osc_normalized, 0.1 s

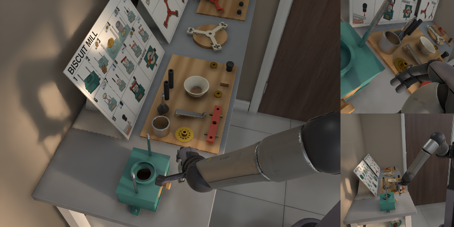R 414 -393 78, 13 -14 -98, -56 -83 4, 45, tips 13 10 105, 19 68 106, 5 66 106, -8 34 55. Base. Camera 668 -31 893, -32 -52 -79, -85 53 -1

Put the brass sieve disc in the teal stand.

[-0.086, -0.117, -0.005, 0.007, 0.036, 0.105, -0.01, 0.000, 0.009, -0.001, 0.000, -0.018, 0.001, 0.000, 0.000, 0.000, 0.000, 0.000, 0.000, 0.000, 0.000, 0.000]
